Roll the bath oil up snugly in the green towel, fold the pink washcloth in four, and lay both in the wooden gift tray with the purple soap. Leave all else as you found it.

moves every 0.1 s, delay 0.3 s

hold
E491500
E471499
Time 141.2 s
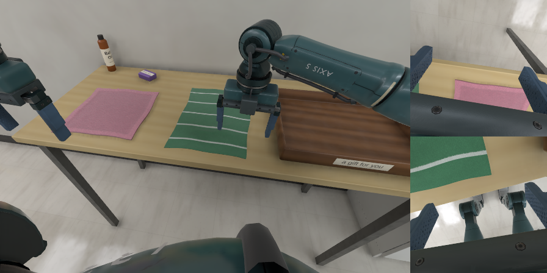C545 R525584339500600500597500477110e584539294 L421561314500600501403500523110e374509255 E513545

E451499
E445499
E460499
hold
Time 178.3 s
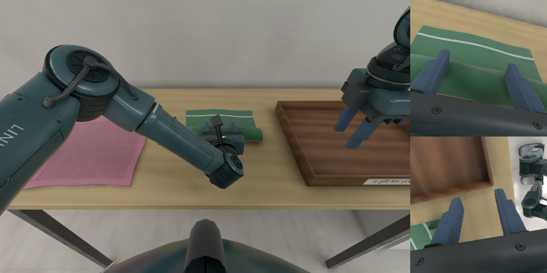C545 R575572322500600500499500400040e626535270 L512598363501524597600499499070e455535311 E500545

L499512527
L499513527
L500512527
L500512526
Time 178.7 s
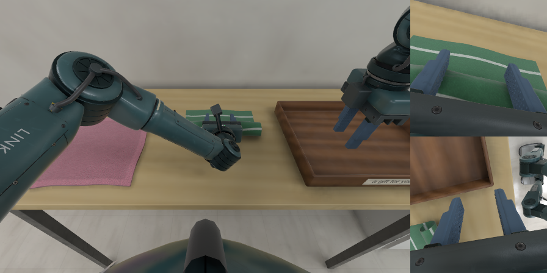C545 R575572322500600500499500400040e626535270 L512599377501524597600500499070e456537311 E500545

L499510524
L499499513e503500500
L499487499e497485501
Re500500500 L500482482e493479502
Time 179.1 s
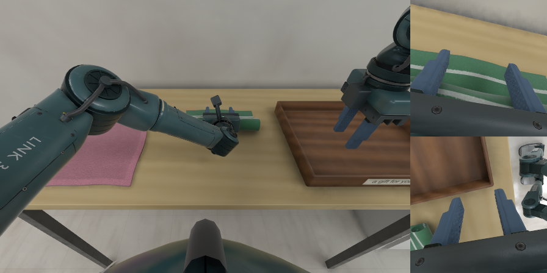C545 R575572322500600500499500400040e626535270 L513601389501525597600500499071e458542310 E500545

L500485469e492479501
L499491462
R500500500 L499492460
L499493459
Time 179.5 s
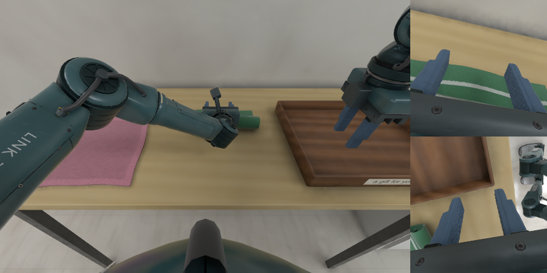C545 R575572321500600500499500400040e626535270 L512597390501526597600500499071e457537310 E500545

L499494462e499489499
L500496476
L501498491
hold
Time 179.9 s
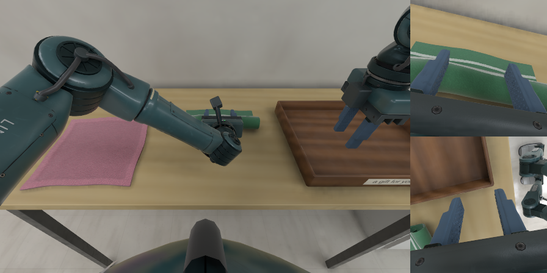C545 R575572321500600500499500400040e626535270 L512594374501526597600500498071e454531310 E500545

hold
L500503513
L501506526
L500508527
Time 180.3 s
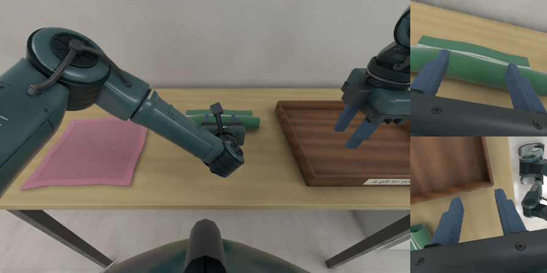C545 R575572321500600500499500400040e626535270 L512592366501526597600500499071e454529310 E500545

L500509520
L500512509
L500514503
L500511510
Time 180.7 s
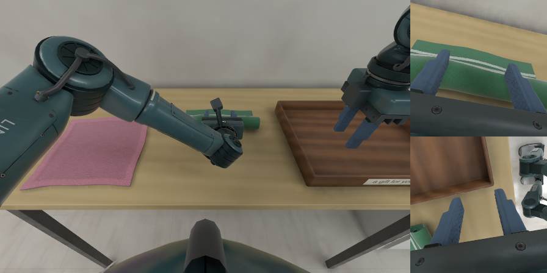C545 R575572321500600500499500400040e626535270 L512594373501526597600500499071e454532310 E500545

L501509521e504507499
L501510527e507508499
L500510527
L500511527
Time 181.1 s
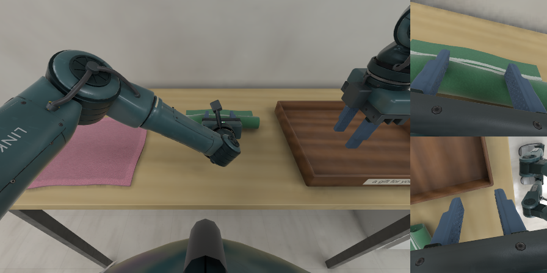C545 R575572322500600500499500400040e626535271 L512598378501524597600500499071e455537311 E500545

L500512528
L500513528
L500513527
L500512527
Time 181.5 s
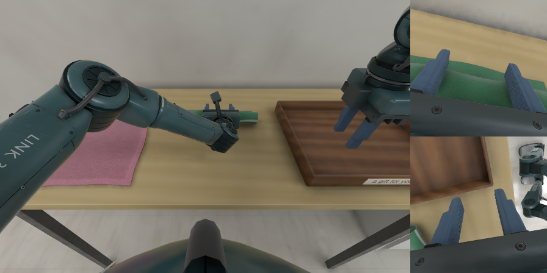C545 R575572322500600500499500400040e626535271 L512598389501524597600500499071e458540310 E500545

L500510525
L500499513499501500497
L500488499499501500490
L498483484e488474507
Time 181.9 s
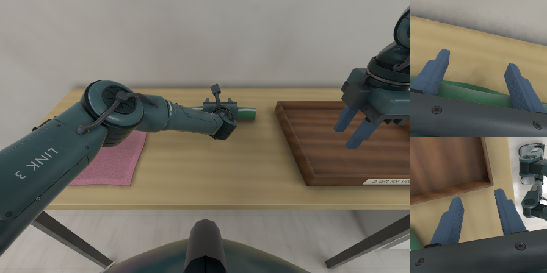C545 R575572322500600500499500400040e626535270 L513600403501525597600500499071e463548309 E500545

L499486471501500500509e485470505
Re500502500 L499491464e486474504
L499493461e487477502
L499493460
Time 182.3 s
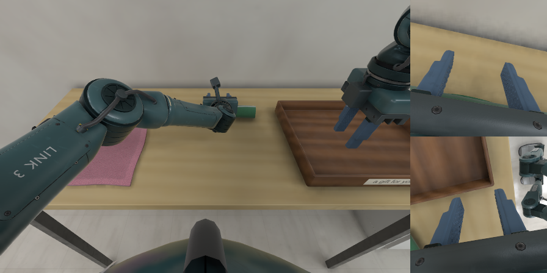C545 R575572321500600500499500400040e626535270 L513597404501526596600500499061e461544309 E500545

L499494462
L500496476
L500498492500499500500
hold
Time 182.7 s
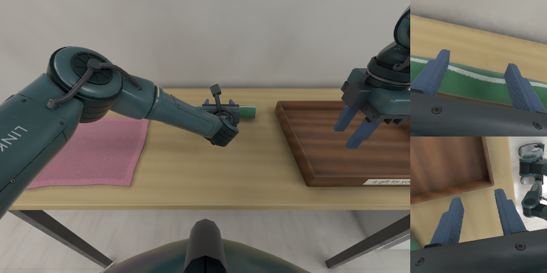C545 R575572321500600500499500400040e626535270 L512594389502526597600500498070e456534310 E500545

hold
R485504516500499501500 L500480500
R469508532e478498535 L498461500498502501470e489467497
R461510540500499501500 L492463500494507505500
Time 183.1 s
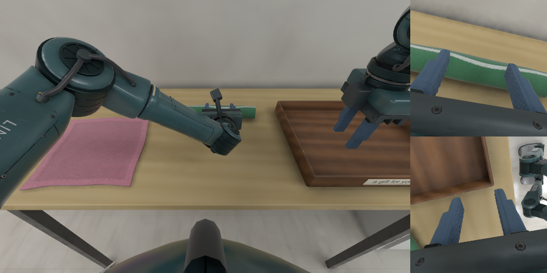C545 R575572321500600500499500400040e626536270 L512592381501526597600500499070e455532310 E500545

R462509540 L486478499491512509500
R462510539501499501500 L481492497487517513500
R462510539501499502500 L477502496484521516500e455479492
R462510539 L475506494482523517500e451489492
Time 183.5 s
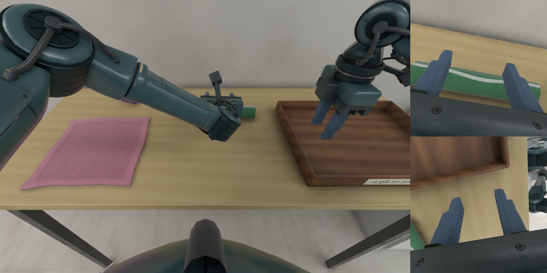C545 R565574332499600500500500400040e618535282 L511581380504529595600503494061e450521309 E500545

R463510538500499501500 L475507494482523516500e459490490
R468509533500499501500 L478505494485520514500e477483489
R474508528 L482503495488517512500e495476488
R477506525501500501500 L483502495489515511500e500479490
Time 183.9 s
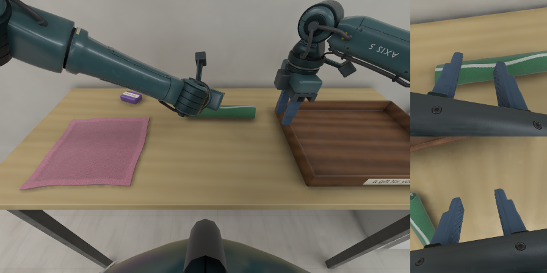C545 R551578347497600500501500400040e603536297 L503579379519548585593518469040e432512306 E500545

R477506525 L483503496490514510500e493492494
R477506525501499501500 L483503496490514510500e482509500
R477506524 L484504495489515510500e476522503
R482505518 L481504494487517512500e477529505
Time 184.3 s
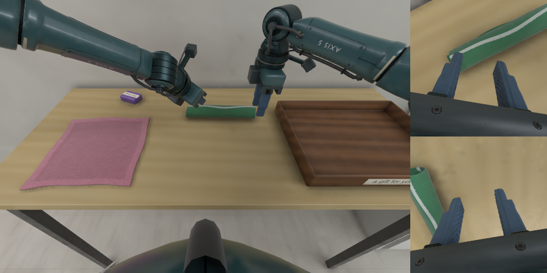C545 R537582361496600499502499400040e587537306 L493581376529571564574526438040e426504301 E500545

L475504493485520515500e485526505
R499500502501500501500 L471504492483523517500
L470503491483524517500
R500500500 L470502491483524517500
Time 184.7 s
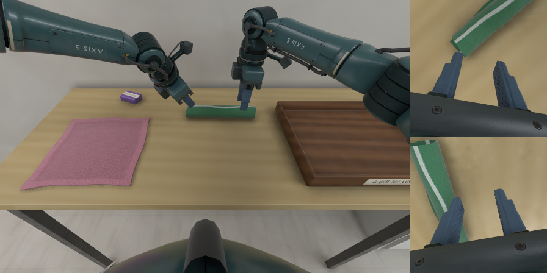C545 R528584371495600499503499400040e573537310 L486582375529584545555524420040e417511302 E500545

L468502492482524517500
L475501494486519513500
L488501497493510507500
hold
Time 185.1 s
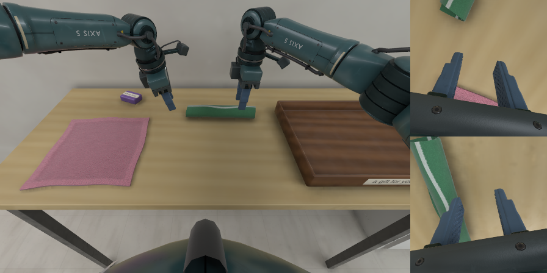C545 R527584371495600500503500400040e573537310 L472584371516598515520511403040e418517304 E500545

hold
hold
hold
hold
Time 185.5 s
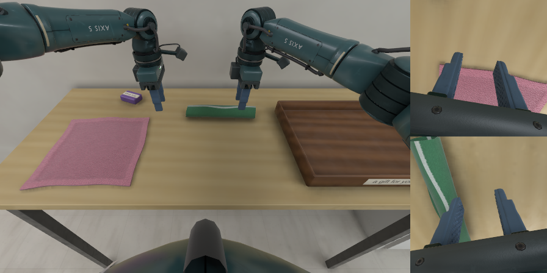C545 R527584371495600500503500400040e573537310 L466584370506600500502500400040e424519306 E500545

R500500501
hold
R500500501
hold
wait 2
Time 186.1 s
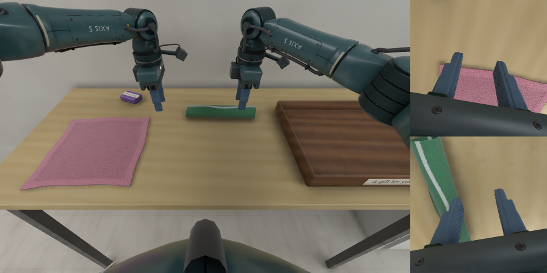C545 R527584371495600500503500400040e573537310 L466584370505600500502500400040e424519306 E500545

B501502500
B501505500
L499500500 B501509500
B502513500
B503517500
B503520500
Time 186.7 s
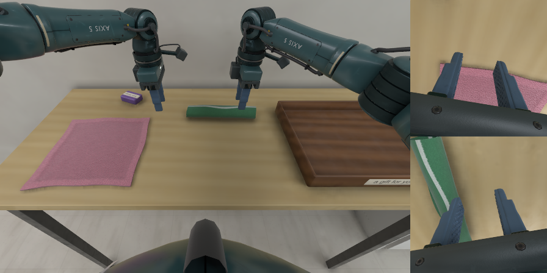C545 R527584371494600500503500400040e572537310 L466584370505600500502500400040e423519307 E500545

B503523500
B504526500
B504529500
B505532500
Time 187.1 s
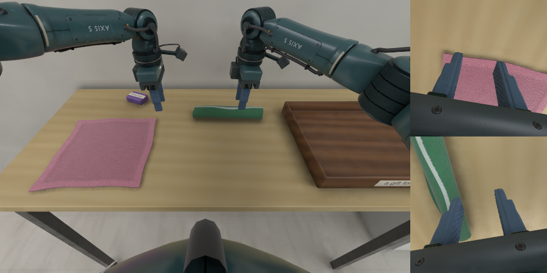C545 R527584371495600500503500400040e573537310 L466584370505600500502500400040e423519306 E500545

B505534500
B505536500
B505537500
B506538500
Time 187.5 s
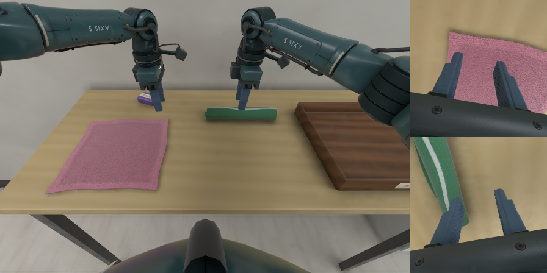C545 R527584371495600500503500400040e573537310 L466584370505600500502500400040e423519306 E500545

B506539500
B506539500
B506539500
B506539500
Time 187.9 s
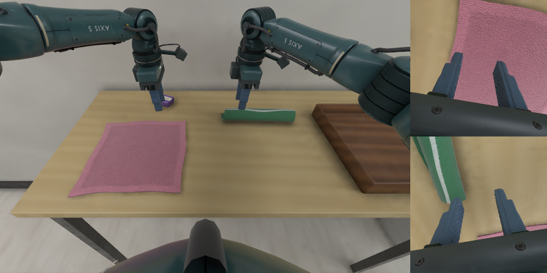C545 R527584371495600500503500400040e573537310 L466584370505600500502500400040e424519306 E500545

B505538500
B505537500
B505536500
B505534500
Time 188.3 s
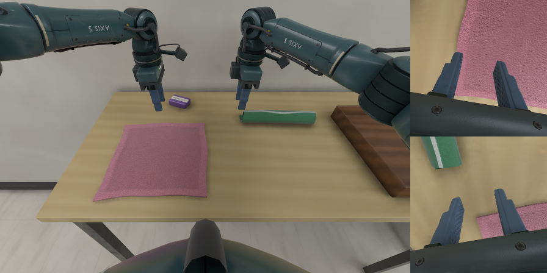C545 R527584371495600500503500400040e573537310 L466584370505600500502500400040e423519306 E500545

B505531500
B505529500
B504526500
B503523500
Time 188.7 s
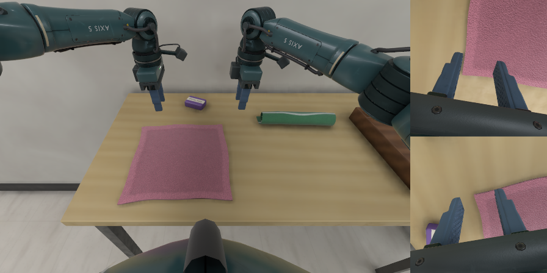C545 R527584371495600500503500400040e573537310 L466584370505600500502500400040e424519306 E500545

B503520500
B502517500
B502513500
B501509500
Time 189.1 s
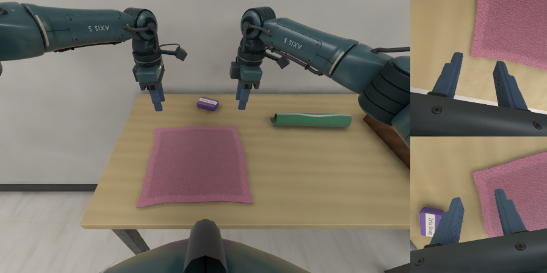C545 R527584371495600500503500400040e573537310 L466584370506600500502500400040e424519306 E500545

B501505500
hold
hold
R502516498 L503516498
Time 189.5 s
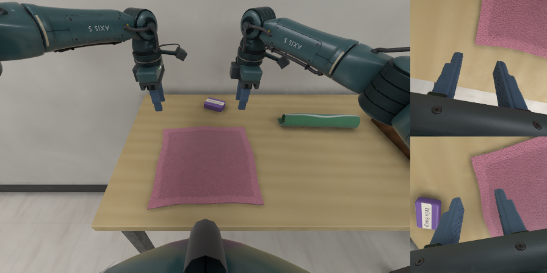C545 R527584371495600500503500400040e573537310 L466584370506600500502500400040e424519306 E500545

R504532496 L505532497
R506541495 L506540496
R506538495 L506538496
R505534495 L505534496
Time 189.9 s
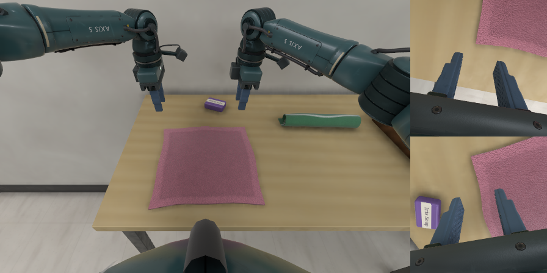C545 R527586371495600500503501400040e573538310 L466586370505600500502500400040e423520307 E500545

R503530496 L503530498
R501525498 L501525499
R500519499 L501519499
R500511500 L500510500
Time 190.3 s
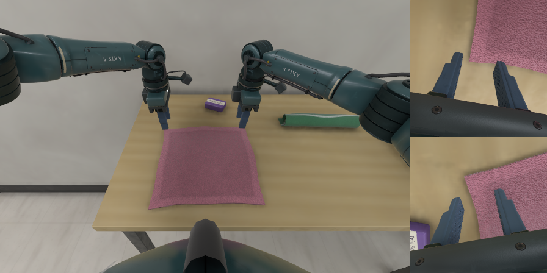C545 R529601369495600500503500400040e577546309 L468601368505600500502500400040e424528308 E500545

L500504500
R500505500499500500490 L500505500500500500460
R500505500499500500490
R500505500500500500490
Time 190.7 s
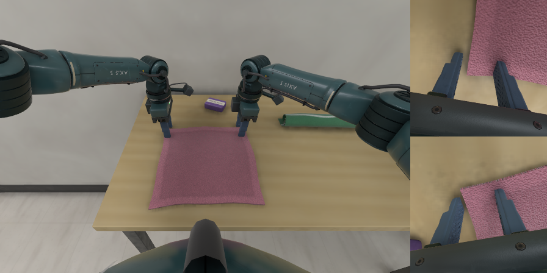C545 R530610369495600500503501400040e577550309 L469610368505600500502500400040e425532309 E500545

hold
hold
R500505501500500500490
R501505502500500500490
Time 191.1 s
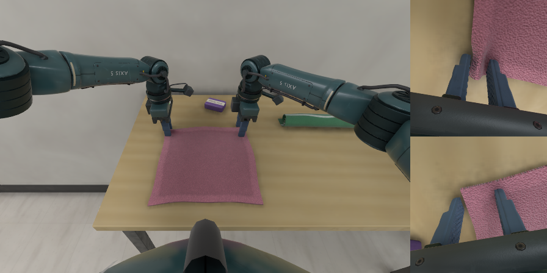C545 R530610369494600500503500400040e577550309 L469610368506600500502500400017e425532310 E500545

R501505502500500499490
R501505501500500499490
R500505501500500500492
R500505501500500500494
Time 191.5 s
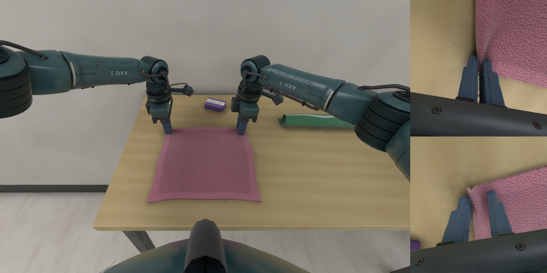C544 R530610369494600499503500400021e577550309 L469610368506600500502500400005e425532310 E500545

R501505501500500500495
R501505501
hold
hold
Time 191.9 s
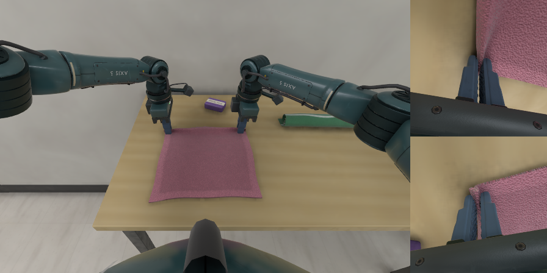C544 R530610369495600499503500400007e577550309 L469610368506600500502500400005e425532310 E500545

hold
R501490491501500500500 L499490492
R501476482 L500476482501500501500
R501467474502500500490 L500466474502500501500e479467488
R501466470502500500500 L500466470502500500500e479467486
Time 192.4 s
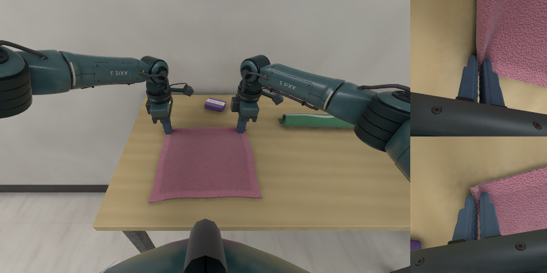C545 R530610369495600500503500400005e577550309 L469609367506600500502500400005e425532309 E500545

R501470466502500500500 L501470465502500500500
R501474462502500500500 L501474461502500500500
R501481459503500500500 L501481458503500500500
R501490458503500500500 L501490458504500500500
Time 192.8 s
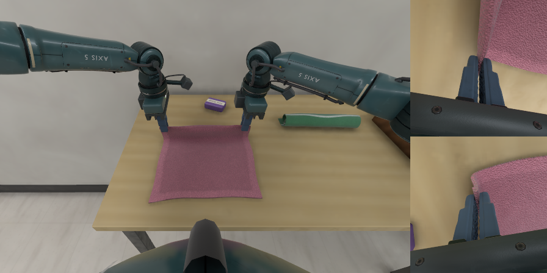C545 R530597357495600503503503400005e588545306 L469596356505600503502503400004e417520304 E500545

R501503458504500500500 L501503457504500500500
R501513458504500500500 L501513458504500500500e489491489
R501520459504500500500 L500520459504500500500e494493493
R501523461504500500500 L501523460504500500500e496498497
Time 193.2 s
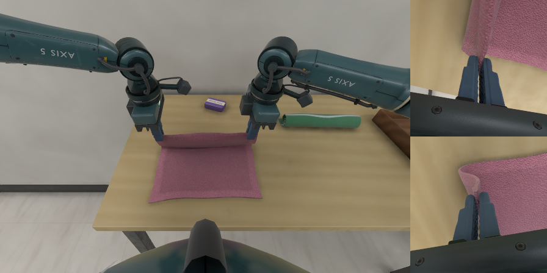C545 R531590340494599508503509400005e598542300 L470590338505599509502509400004e408511297 E500545

R501523466503500500500 L501524465503500500500e495511502
R501522472502500500500 L500523472502500500500e496518505
R500521477 L500521477502500500500
R500519480501500500526 L500519480502500500526
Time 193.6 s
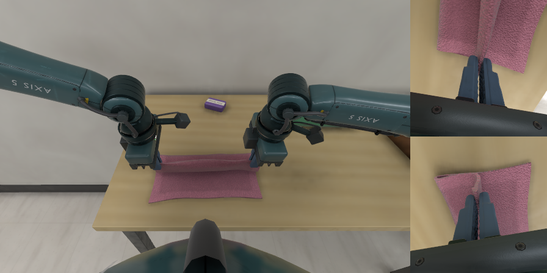C545 R531599322494599515503515401005e606545295 L471598321505599515502515401004e404508294 E500545

R501512487 L501512487
R501505494 L500504494
R500501497 L500501497
R500500497 L500500497
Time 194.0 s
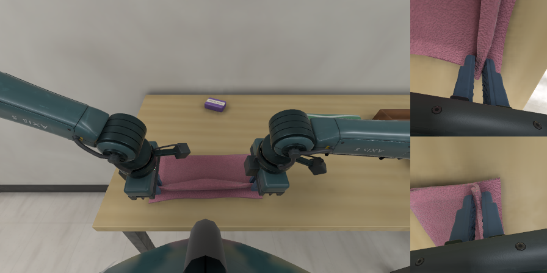C545 R531606314494598517503517401010e608550292 L471606312505598517502517402012e403514296 E500545

R500500497 L500500497
R500497497499500500500 L500497497499499500500
R501480497493500500500 L499481497493499500500
R503462498487500500520 L500465498487497500520
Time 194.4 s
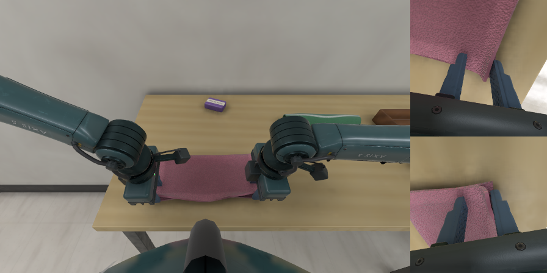C545 R531608311494598517503517401031e609550291 L471608310505598518502517402030e404515296 E500545

R509459500488500499500 L500466501487490500500
R518465503492500499500 L500478503491483500500
R526471506496500499500 L499490506495476500500
R530474508 L499497508498471501500e504494500
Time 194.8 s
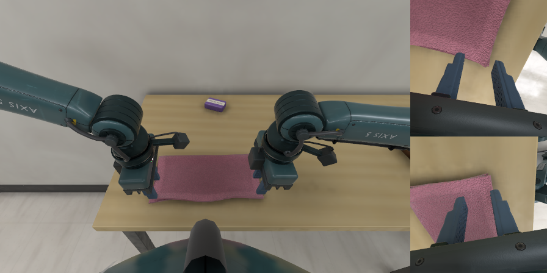C545 R533597310494600505502505400035e609547292 L471598309505600506506506400040e402511293 E500545

R532476509500500499500 L498500509499468501500e506493500
R532476508 L498501509500468501500
R532476508500500498500 L498500509500469501500
R532476508 L498500509500469501500
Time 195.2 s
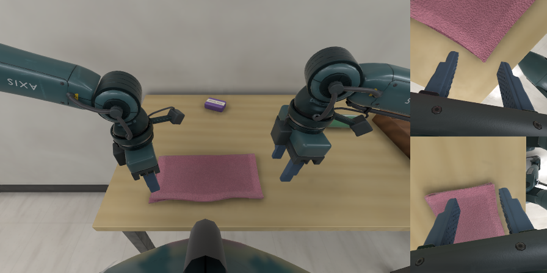C545 R544585313496600500503500400051e614540287 L470594311504600500542499409050e402509292 E500545

R532477508e510490484 L499500509499469501500
R532476508500500499500e510490484 L499501508499469501500
R532476509500500498500e508493487 L498500508499469502500
R532476508e506494489 L498500509500468502500
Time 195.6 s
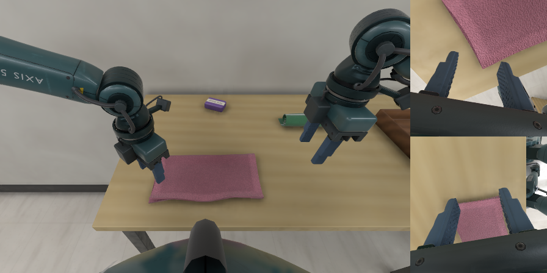C545 R557574316497600500503500400051e621537279 L469594315502600501579499438050e403507292 E500545

R532477508e506493489 L499500509500468501500e503500502
R530478508500500499500 L499500508500471501500e499506503
R519486505 L498500505499482501500
R506495502500500499500 L499500502500493500500
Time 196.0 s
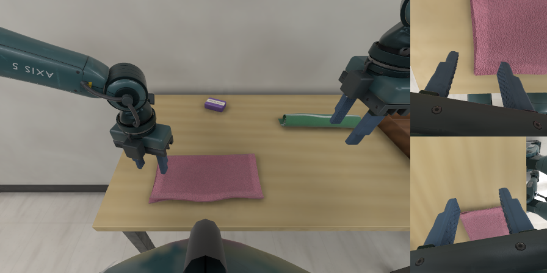C545 R569565319499600500503500400051e625533273 L469594318500600501597500475050e406505293 E500545

hold
hold
hold
hold
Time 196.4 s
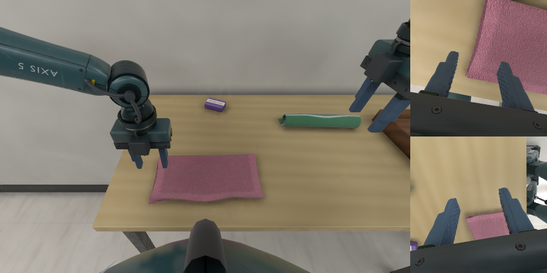C545 R578559321500600500503500400051e626532270 L468594320500600500600500503050e406507294 E500545

hold
R499501499
hold
R500500500
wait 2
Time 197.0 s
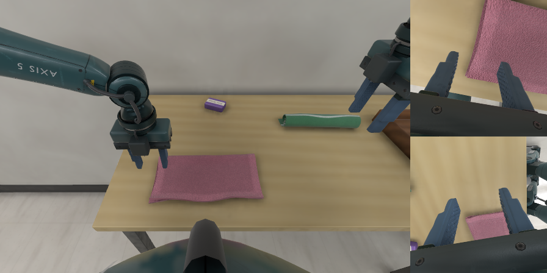C545 R577559321500600500503500400051e626532271 L468594320500600500600500503050e406507294 E500545

L503515499500500497497
L505529498500500493500
L505531498500500493500e493525506
L503525499500500496500e494526506
L502521500500500498500
